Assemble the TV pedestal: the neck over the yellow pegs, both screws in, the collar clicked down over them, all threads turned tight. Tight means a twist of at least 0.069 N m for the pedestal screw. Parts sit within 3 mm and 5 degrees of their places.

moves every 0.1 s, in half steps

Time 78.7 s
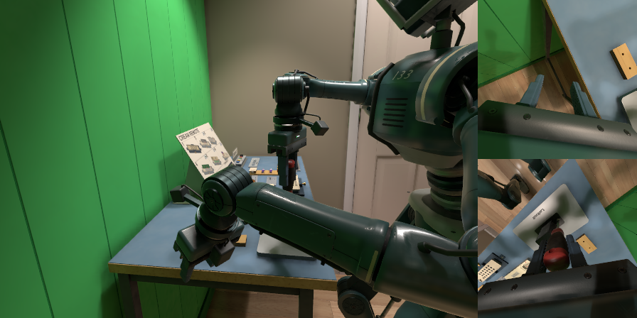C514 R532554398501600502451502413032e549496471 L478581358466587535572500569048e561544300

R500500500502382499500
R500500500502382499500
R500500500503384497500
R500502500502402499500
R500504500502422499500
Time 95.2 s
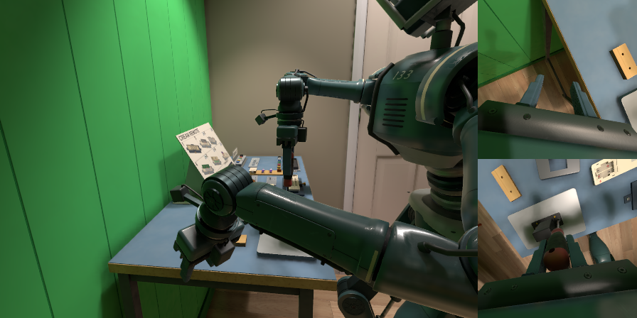C514 R536554418499600498520502598032e554494493 L478581358466587535572500569048e560544300

R501500502502382499500
R500500500500382500500
R500500500500382500500
R501500502502380499500e499504498
R500498500502380499500
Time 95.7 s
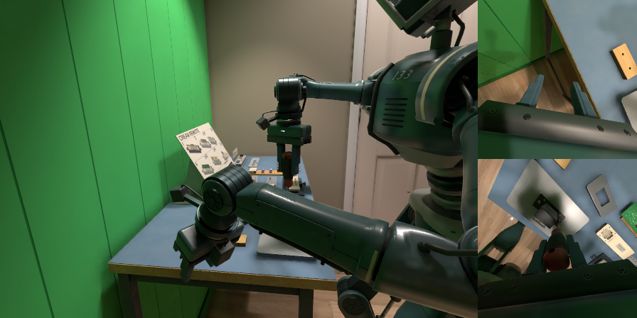C514 R536554418501600498421502561032e553497492 L478581358466587535572500569048e561544300

R500498500502382499500
R500500500502382499500
R500500500500382497500
R500500500500380497500
R500498500502380499500
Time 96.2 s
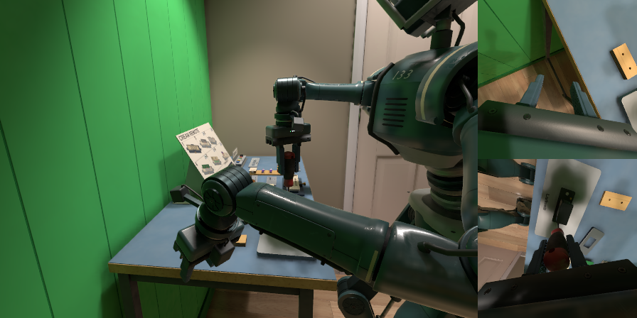C514 R536554418502600501410502456032e552500491 L478581358466587535572500569048e561544300

R500498500502380499500
R500500500500382497500
R498500501500380497500
R498498501500380500500
R500498500500382500500e501494502
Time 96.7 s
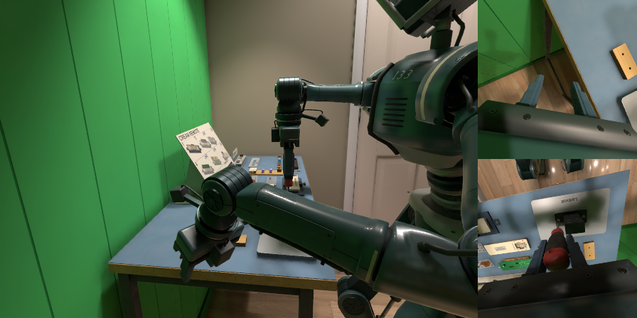C514 R536554418500600502502502400032e552501491 L478581358466587535572500569048e561544300

R502500499502384499500
R502502499502400499500
R500504500502422499500
R498508501502456499500
R500510500500492500500
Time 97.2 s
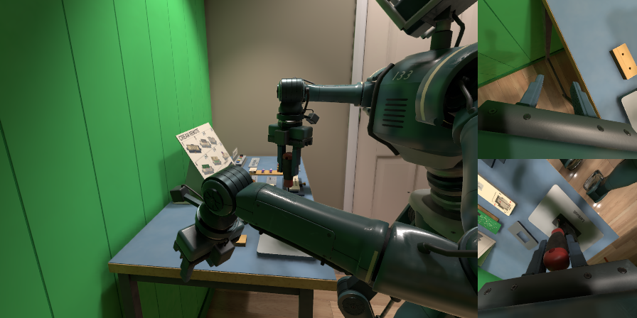C514 R536555418498600502573503432032e552501491 L478581358466587535572500569048e560544300

R500508500500548500500
R500506500500596500500
R501506502500616500500
R501506502498620501500
R501506502498622501500
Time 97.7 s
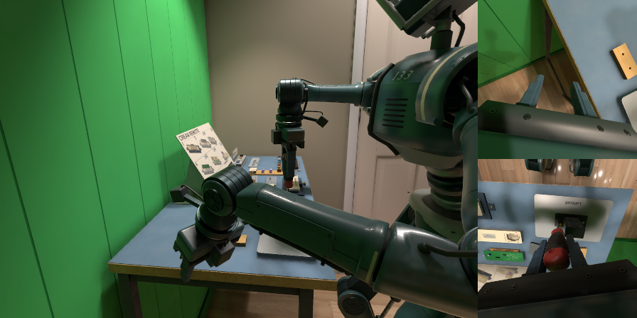C514 R536555418500600502502502400032e552501491 L478581358466587535572500569048e560544300

R501506502498622501500
R503506500500622500500
R503506500500620500500
R503506500497620500500
R503506500497620500500
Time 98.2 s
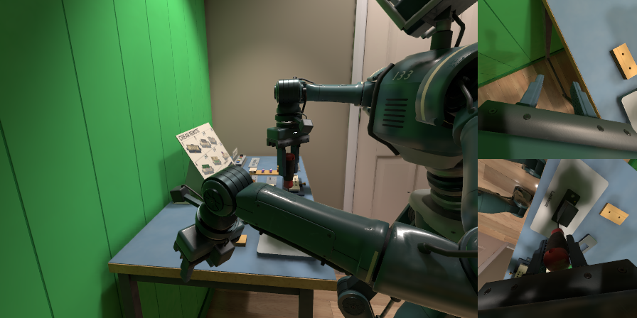C514 R536555418501600501411502455032e552501491 L478581358466587535572500569048e560544300

R502506499497622500500
R502506499499620498500
R502506499497620500500e501492502
R502506499498620501500
R502506499498622501500
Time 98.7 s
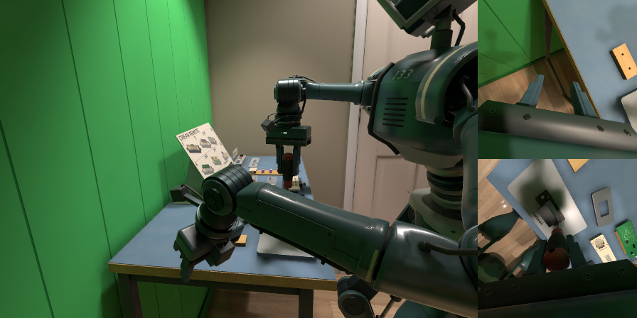C514 R536555418501600499420501560032e553499492 L478581358466587535572500569048e561543300

R500506497497622500500
R500506497497620500500
R500506497498620501500
R502506499497620503500
R500506500497622503500
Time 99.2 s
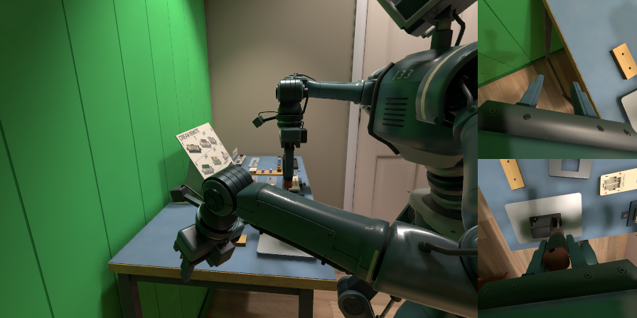C514 R536555418499600499520501598032e553497492 L478581358466587535572500569048e561543300

R497506500496622501500
R499506498498614501500
R499506498498572501500
R500506500498526501500
hold
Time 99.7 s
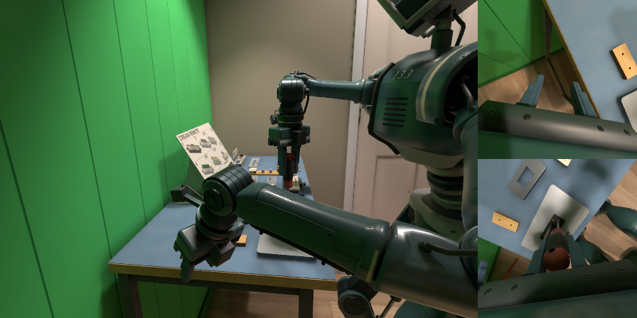C514 R536555418498600499582502557032e553496492 L478581358466587535572500569048e561543300

hold
R499500498500482500500
R499496498500456500500e501494502
R500492500499424498500
R500492500499398498500
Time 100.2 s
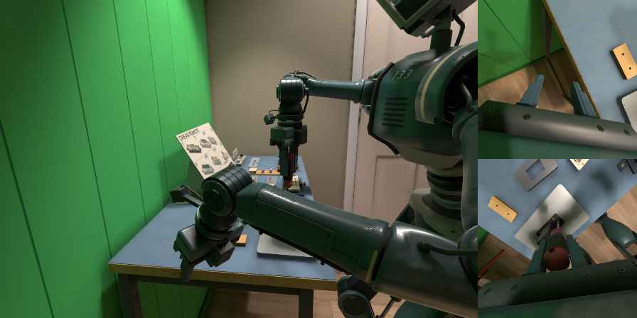C514 R536554418499600499559502580032e553495492 L478581358466587535572500569048e561543300

R500496500500386500500
R500498500500382500500
R502500499502382499500
R500500500502380499500
R500500500502380499500
